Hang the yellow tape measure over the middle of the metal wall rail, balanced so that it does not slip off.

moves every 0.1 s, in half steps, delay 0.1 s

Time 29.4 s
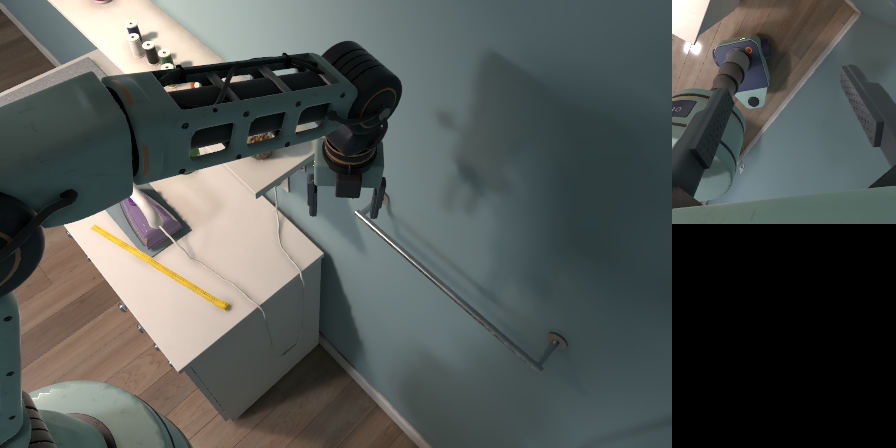C557 R504644348500600500600500498080e430565292

hold
R494504501500498500500
R481514504500496500500
R463528507500490500500
R442540510500486500500
R421554516500480500500
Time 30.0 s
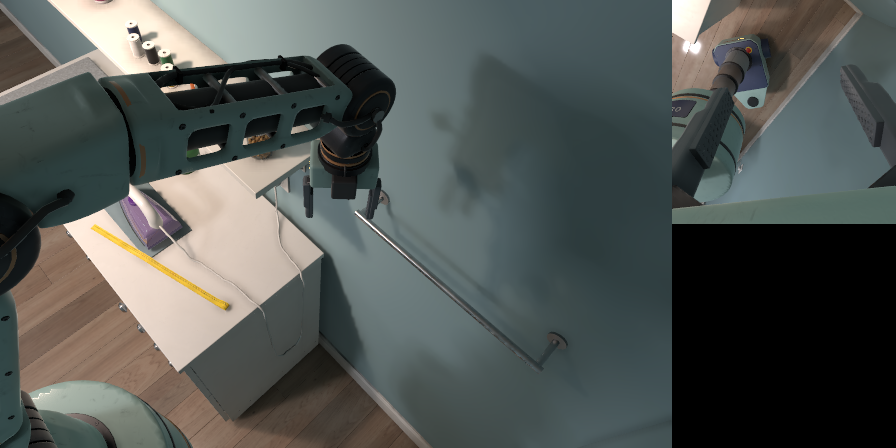C557 R502646348500600500600500500080e429565291

R405566519500476500500
R396576520500474500500
R390580521500472500500
R390584521500472500500
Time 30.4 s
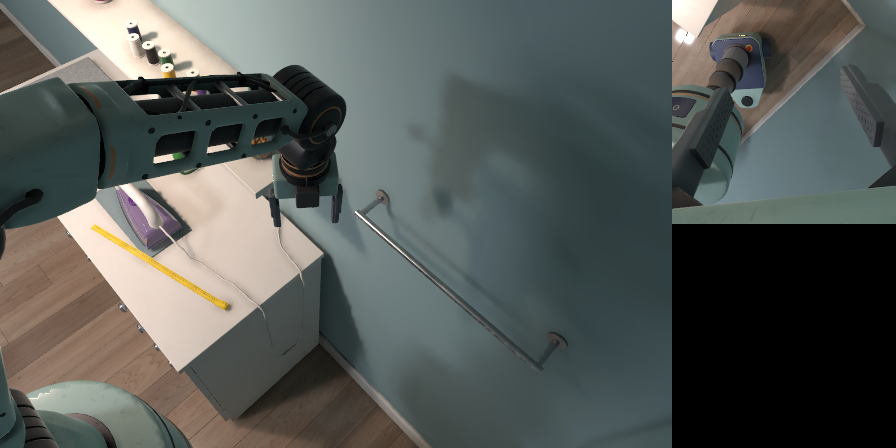C557 R488657351500600500599500513080e424563290

R390586523500470500500
R394588524500470500500
R398592524500472500500
R402596523500472500500
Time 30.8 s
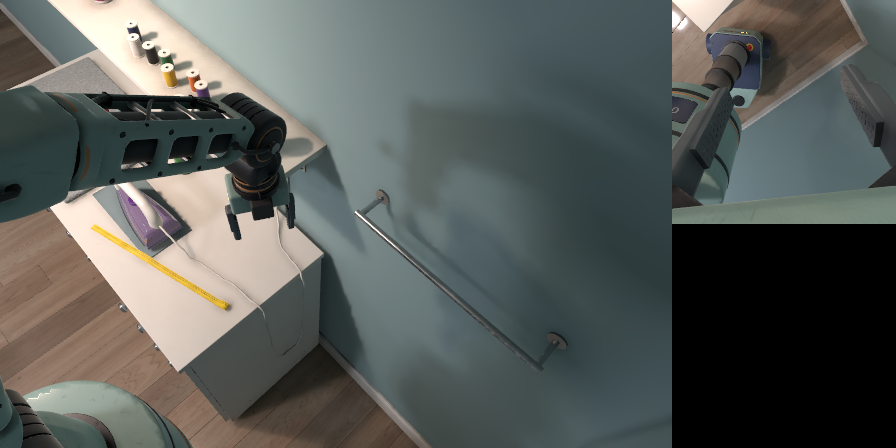C557 R470671355500600500596500529080e420562291

R406600524500472500500
R412604524500472502500
R418608525500472502496
R426614526502470502500
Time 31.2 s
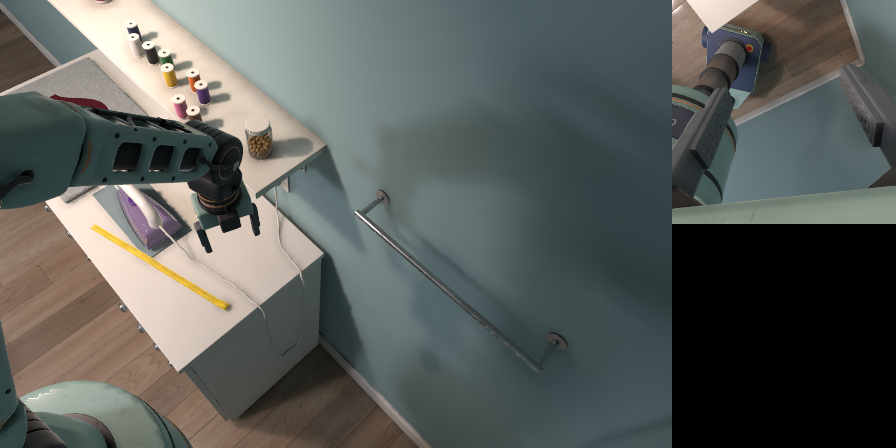C557 R454688359501600500590500544080e420564298

R434620525502470500487
R444624525502470500500
R452628524500472500478
R464630525500472500500
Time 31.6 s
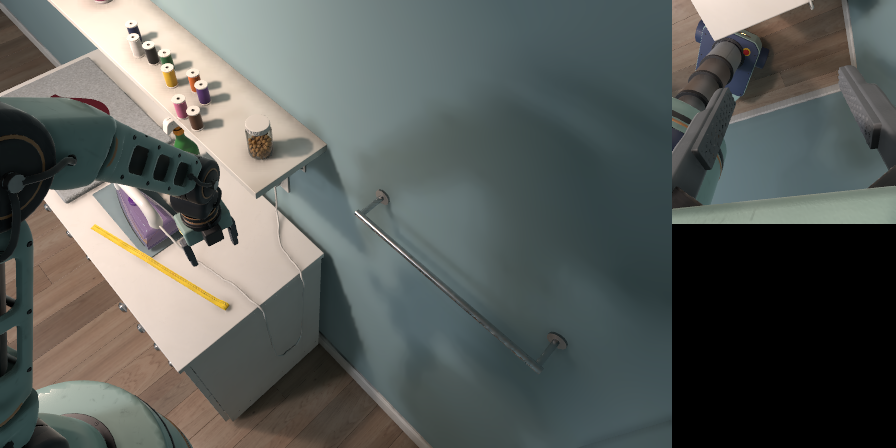C557 R442707364500600500581500559069e424571311

R472634525500472500491
R481636524502472500500
R487636520502472500491
R489636519502472500500
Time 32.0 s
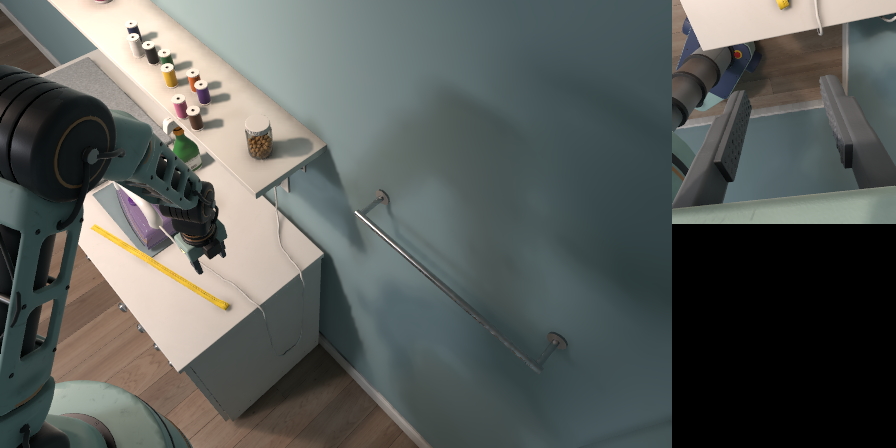C557 R437730368500600499570500571049e428584328

R492636517500472500500
R492638515500472500500
R494638513500474498500
R494638511502482498500
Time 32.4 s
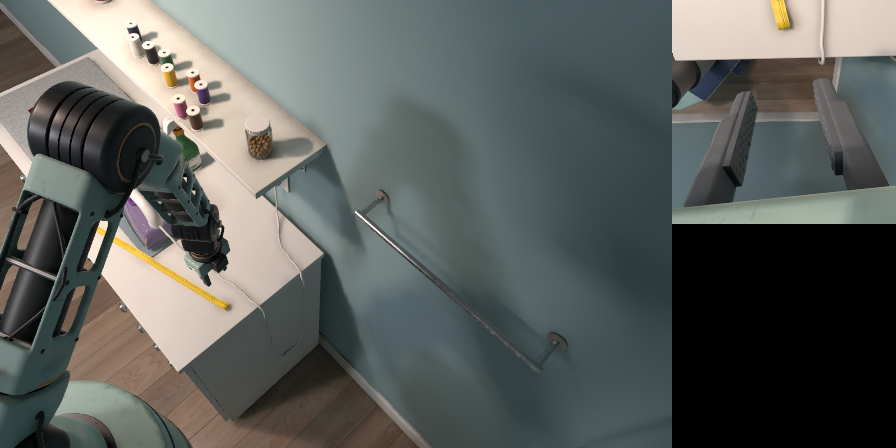C557 R435753371499600499558501582040e431602343

R495638509
R495630507502496500500
R497616504
R500594502
